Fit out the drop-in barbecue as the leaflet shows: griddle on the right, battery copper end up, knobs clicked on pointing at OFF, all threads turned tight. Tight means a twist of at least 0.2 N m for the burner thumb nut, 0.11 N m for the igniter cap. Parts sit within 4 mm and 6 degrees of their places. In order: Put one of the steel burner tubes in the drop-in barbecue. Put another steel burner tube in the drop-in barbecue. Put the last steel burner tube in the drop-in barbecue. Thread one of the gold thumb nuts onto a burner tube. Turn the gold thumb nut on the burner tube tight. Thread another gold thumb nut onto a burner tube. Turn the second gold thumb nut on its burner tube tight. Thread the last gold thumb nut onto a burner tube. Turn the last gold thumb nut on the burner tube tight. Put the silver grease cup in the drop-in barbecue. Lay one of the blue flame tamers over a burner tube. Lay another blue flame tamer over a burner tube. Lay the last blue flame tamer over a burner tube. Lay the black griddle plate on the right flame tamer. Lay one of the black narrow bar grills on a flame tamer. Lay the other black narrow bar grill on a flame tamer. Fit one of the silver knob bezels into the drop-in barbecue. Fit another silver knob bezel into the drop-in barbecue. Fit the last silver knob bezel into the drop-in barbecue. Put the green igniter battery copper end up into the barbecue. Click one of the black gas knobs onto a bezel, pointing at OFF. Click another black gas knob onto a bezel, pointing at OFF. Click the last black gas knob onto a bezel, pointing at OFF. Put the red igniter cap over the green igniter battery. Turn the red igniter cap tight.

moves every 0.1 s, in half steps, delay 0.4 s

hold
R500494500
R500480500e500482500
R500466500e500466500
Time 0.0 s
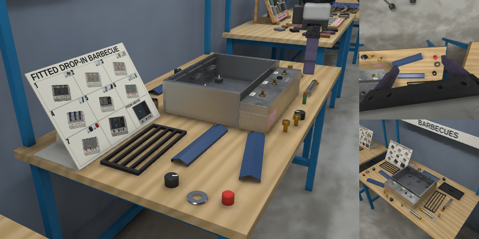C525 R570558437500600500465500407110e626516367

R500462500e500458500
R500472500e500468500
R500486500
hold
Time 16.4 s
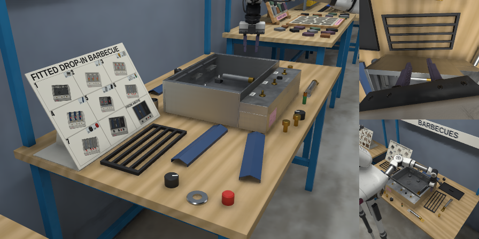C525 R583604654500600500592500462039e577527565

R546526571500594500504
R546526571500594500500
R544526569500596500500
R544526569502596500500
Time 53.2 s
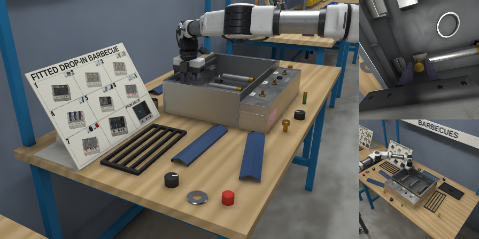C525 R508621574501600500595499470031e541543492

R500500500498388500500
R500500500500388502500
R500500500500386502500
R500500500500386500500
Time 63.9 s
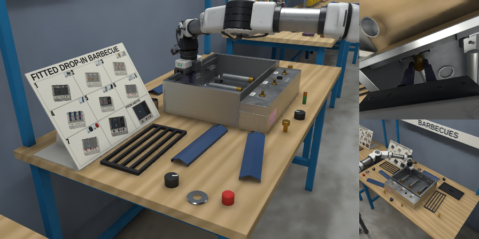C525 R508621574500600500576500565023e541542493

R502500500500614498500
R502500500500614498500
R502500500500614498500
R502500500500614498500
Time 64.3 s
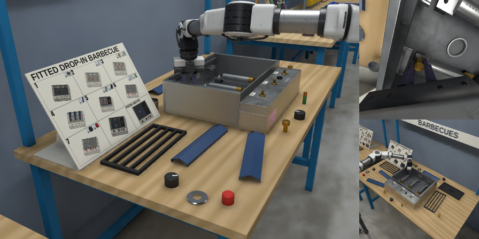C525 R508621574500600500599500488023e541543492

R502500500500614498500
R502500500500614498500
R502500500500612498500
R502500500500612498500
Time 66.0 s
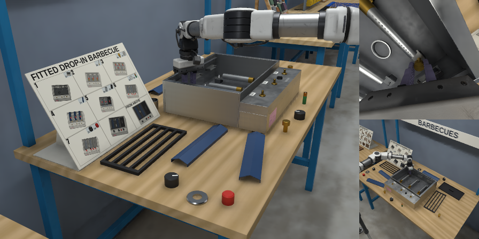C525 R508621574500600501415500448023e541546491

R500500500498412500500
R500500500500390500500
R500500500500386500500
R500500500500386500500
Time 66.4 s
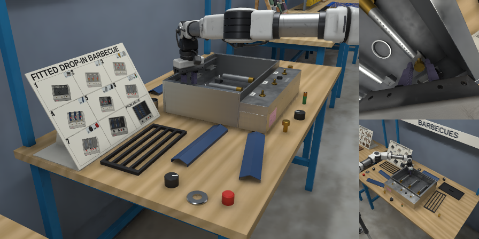C525 R509621574500600500418501443031e541546491

R500498502500386500500
R500498500500386500500
R498500500498386500500
R498500500498388500500
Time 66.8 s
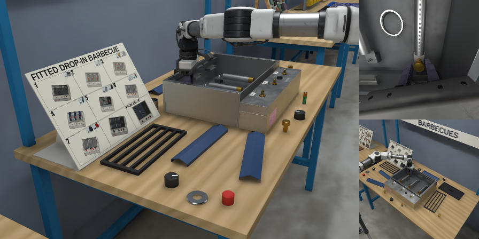C525 R509621574501600500492500400031e541545492

R500500500500388502500
R502500500500386502500
R500500498500386500500
R500500500500386500500
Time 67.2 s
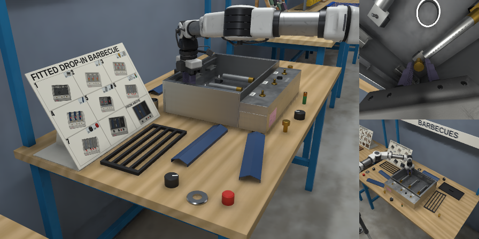C525 R508621574501600500568499427031e541545492

R500500500500386500500
R500500500500386500500
R500500500500388500500
R500500500500388500500
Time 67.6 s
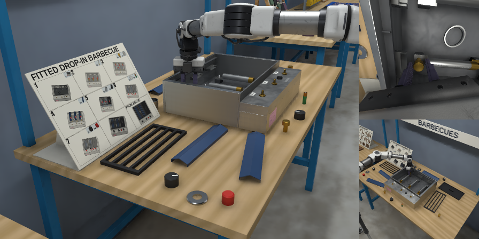C525 R508621574500600500600500500031e541543492

R500500500498386500500
R500500500498386500500
R500500500500386500500
R500500500500386500500
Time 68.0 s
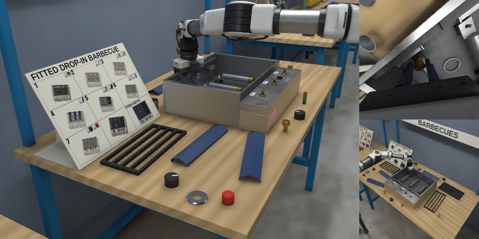C525 R509621574500600501568499573031e541542492

R500500500500386500500
R500500502498388500500
R500500500498388500500e504484510
R500498500500386502500
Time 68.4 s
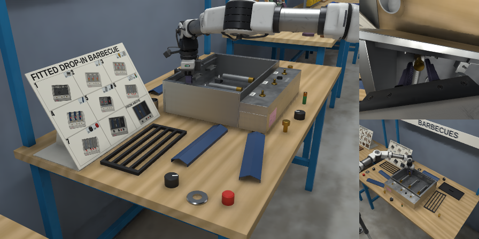C525 R508621574501600500492500600031e541541493

R500498500500394502500
R500500500500432500500
hold
hold
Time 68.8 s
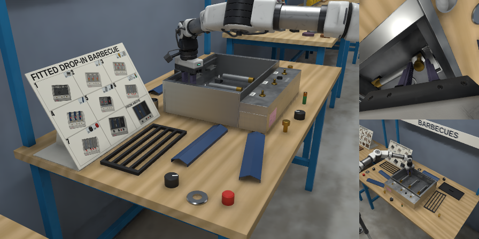C525 R509621574500600500421500562031e542538494

R500500500500500500468
hold
hold
hold
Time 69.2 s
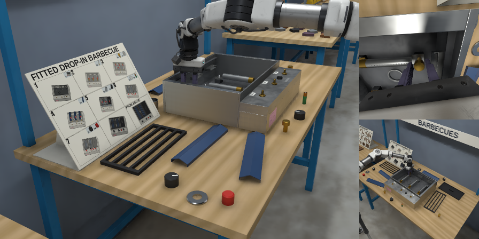C525 R509621574500600500407500536031e542537494

hold
hold
R500500498500508500500
R500500498500546500500
R500500498500588500500
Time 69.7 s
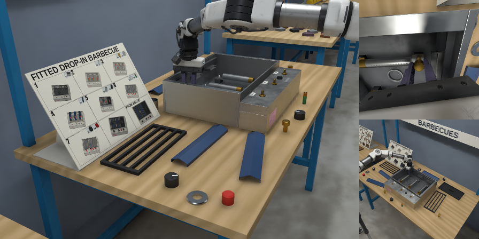C525 R508621574500600500406500535023e542537494

R500500498500610500500
R500500500500614500500
R500500500500614500500
R500500500500614500500
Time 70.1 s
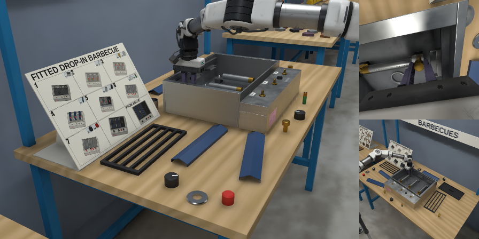C525 R508621574500600500422500563023e542538494

R500500500500614500500
R500500500500614500500
R500500500500612500500
R500500500500612498500
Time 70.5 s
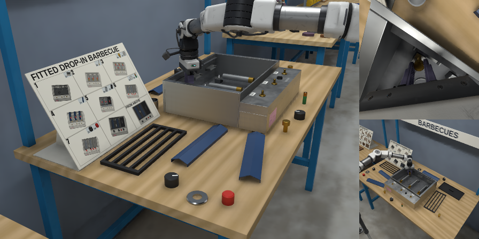C525 R508621574500600500493500600023e542540493

R500500500500614498500
R500500500500614500500
R500500500500614500500
R500500500500614498500
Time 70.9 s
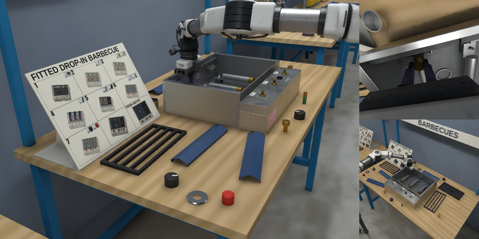C525 R508621574500600500568500573023e541542492

R500500500500614498500
R502500500500614498500
R502500500500614498500
R502500500500614498500
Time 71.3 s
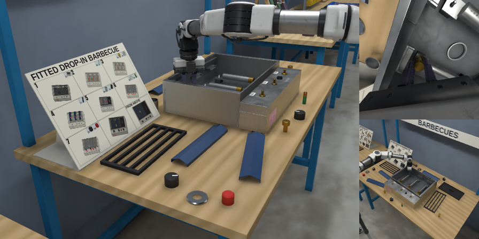C525 R508621574500600500600500499023e541543492

R502498500500612498500
R502498500500612498500
R502498500500614498500
R502498500500614498500
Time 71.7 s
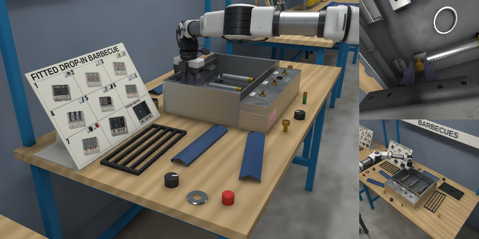C525 R508621574500600500567500426023e541544492

R502498500500614498500
R502498500500614498500
R502498500500614498500
R502498500500606498500
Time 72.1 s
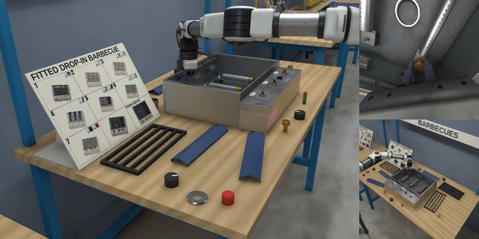C525 R508621574499600500491500400023e541545491

R502498498500568498500
hold
hold
hold
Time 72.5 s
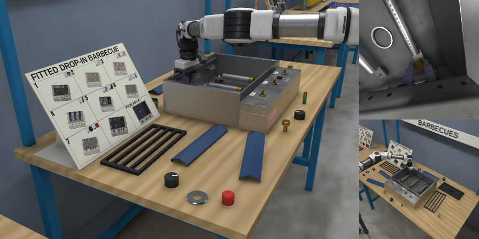C525 R508621574500600501422500438023e541546491

R502498498498500498510
R502498498498500498508
hold
hold
hold
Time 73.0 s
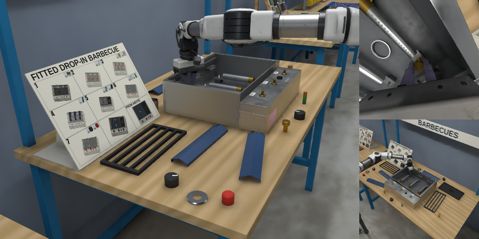C525 R508621574500600501415500447023e541546491

R500500500
R500502500500474500500
R500500500500432500500
R500500500500400502500
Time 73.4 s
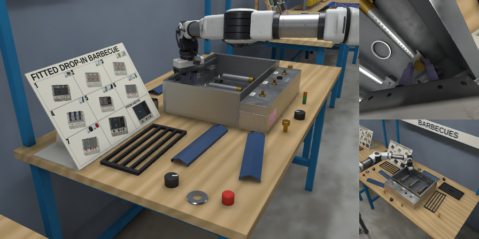C525 R508621574500600500415500447031e541546491

R500500500500388502500
R500500500500386500500
R498498500500386500500
R500500500500386500500
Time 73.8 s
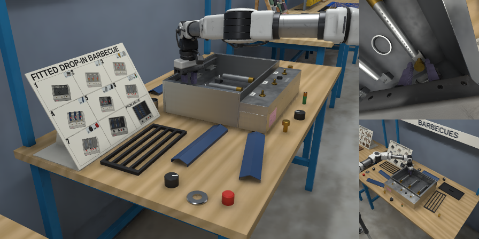C525 R508621574501600500436500423031e541546491

R500500500500386500500
R500500500500386500500
R500500500500386500500
R500500500500386500500
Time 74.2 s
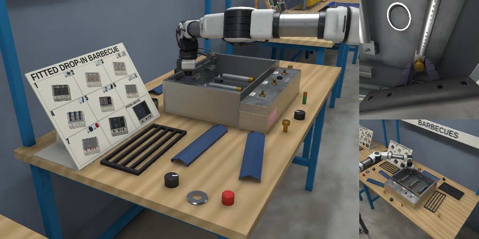C525 R508621574500600500513500401031e541545492

R500500500500388500500
R500500500500388500500
R500500500498386500500
R500500500498386500500
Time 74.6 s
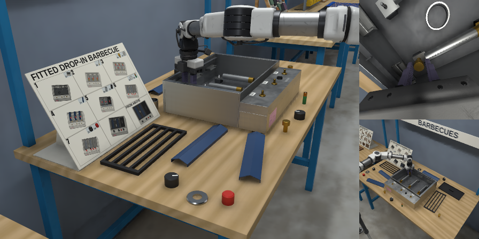C525 R508621574500600500582500442031e541545492

R500500500500386500500
R500500500500386500500
R500498500500386502500
R500498500500388502500
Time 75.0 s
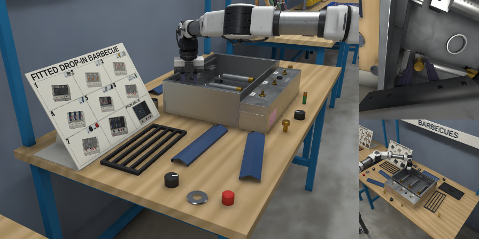C525 R508621574501600500598500521031e541544492

R500500500500388500500
R500502500500386500500
R500500500498386500500
R500500500498386500500
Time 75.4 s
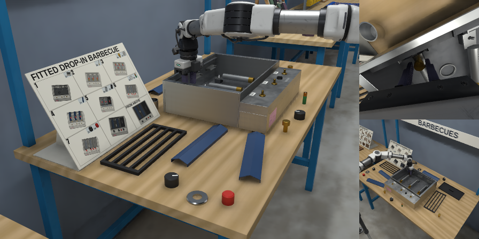C525 R509621574500600500551500586031e541542492

R500500500500386500500
R500500500500388500500e502484508
R500498500500388500500
R500498502500412500500
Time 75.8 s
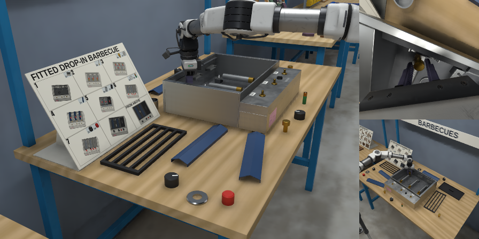C525 R508621574500600500472500596031e542541493

R500500500500454500500
hold
hold
R500500500500500500469
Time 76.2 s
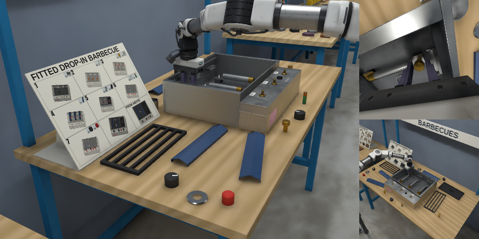C525 R509621574501600500411500546031e542538494

hold
hold
hold
hold
hold
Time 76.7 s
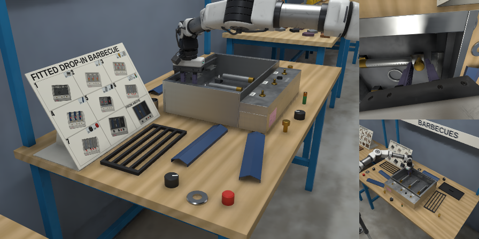C525 R508621574501600500406500535031e542538494

R502500500500526500500
R502500500500570500500
R500500500500602500500
R500500500500612500500
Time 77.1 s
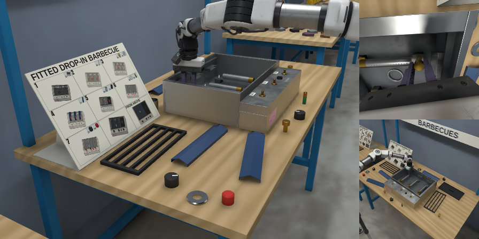C525 R508621574500600500406500535023e542538494

R500500500500614500500
R502500500500614500500
R502500500500614500500
R502500500500612500500
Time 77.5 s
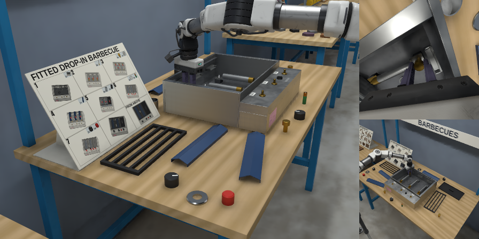C525 R508621574500600500445500584023e542539494

R500500500500612498500
R500500500500614498500
R502500500502614498500
R502500500502614498500
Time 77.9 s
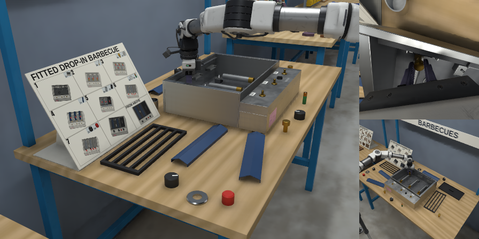C525 R508621574500600500524500597023e541541493

R502500500502614498500
R502500500500614498500
R502500500500614498500
R502500500500614498500
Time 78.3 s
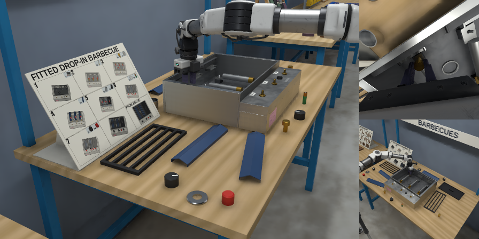C525 R508621574500600500588500548023e541543492

R502500500500614498500
R502500500500612498500
R502500500500612498500
R502500500500614498500
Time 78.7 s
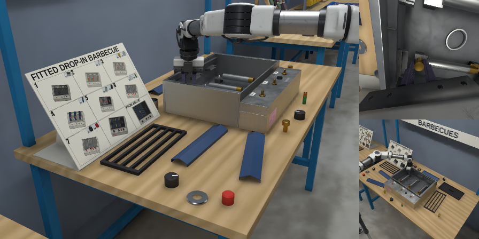C525 R508621574499600500595500468023e541544492

R502500500500616498500
R502500500500616498500
R500500498500616500500
R498500500500616500500
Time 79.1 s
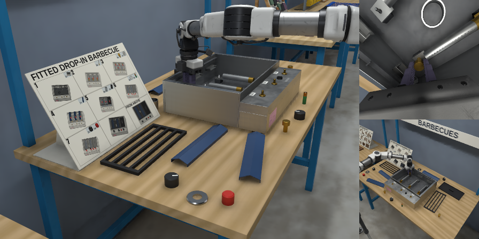C525 R508621574499600501542501409023e541545491

R500500500500616500500
R500500500500616500500
R500500500500592500500
R500500500500548500500
